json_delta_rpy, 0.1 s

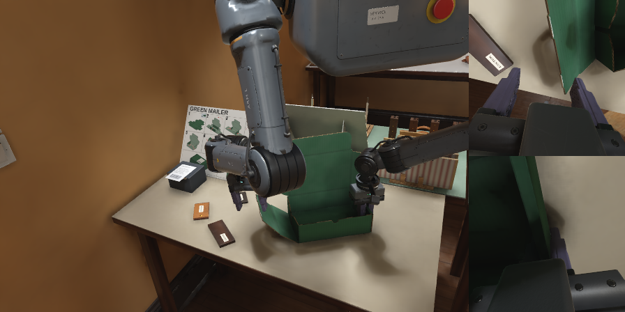R 195 -106 809, 0 0 -100, -1 -100 0, 13. L 205 258 914, -3 -13 -99, -42 -90 13, 73. Base. Camera -652 327 1565, 88 -4 -48, -10 -99 -11

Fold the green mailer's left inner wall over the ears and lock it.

{"right": {"grip": 0.00}, "left": {"position": {"x": -1.2, "y": 7.5, "z": -0.2}, "rotation": {"roll": 0.0, "pitch": 0.4, "yaw": 4.1}, "grip": 0.79}}
